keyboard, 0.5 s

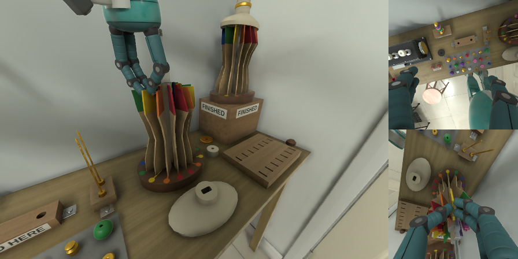R -92 40 266, -2 98 20, -89 -11 44, 0, tips 0 -8 145, 12 7 146, -12 7 146. L -380 -72 24, 0 100 1, 95 0 33, 126, tips 0 75 145, 12 -74 147, -12 -74 147. Base. Head -19 27. Camera 1054, 0 45 89, 100 0 0

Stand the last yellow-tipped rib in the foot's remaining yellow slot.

R> a1 r27 z7 thumb 0 -15 4 index 0 12 3 middle 0 12 4
